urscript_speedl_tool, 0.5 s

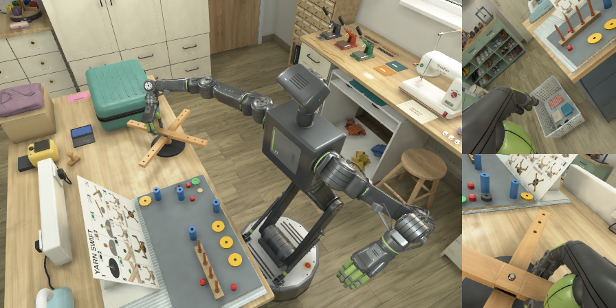R -368 1065 1186, 30 94 -13, -40 0 -91, 28, tips 15 24 125, 24 67 125, 6 68 125, -10 43 56, -22 42 51. L 392 943 407, 1 100 0, 92 0 40, 96, tips 15 12 123, 21 -106 124, 4 -106 125, -13 -107 122, -28 -104 102. Base. Camera 1150, 0 72 69, 100 0 0

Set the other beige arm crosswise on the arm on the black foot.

speedl(in_tool([-0.007, 0.000, 0.023, 0.00, 0.00, 0.00]), a=5) # right
rq_move(221) # right
set_thumb([0.002, 0.002, -0.001]) # right
set_index([0.000, 0.000, 0.000]) # right
set_middle([0.000, 0.000, 0.000]) # right
set_ring([0.000, 0.000, 0.000]) # right
set_little([0.000, 0.000, 0.000]) # right
speedl(in_tool([0.000, 0.000, 0.000, 0.00, 0.00, 0.00]), a=5) # left
rq_move(0) # left
set_thumb([0.000, 0.000, 0.000]) # left
set_index([0.000, 0.000, 0.000]) # left
set_middle([0.000, 0.000, 0.000]) # left
set_ring([0.000, 0.000, 0.000]) # left
set_little([0.000, 0.000, 0.000]) # left
set_base([0.000, 0.000, 0.000])
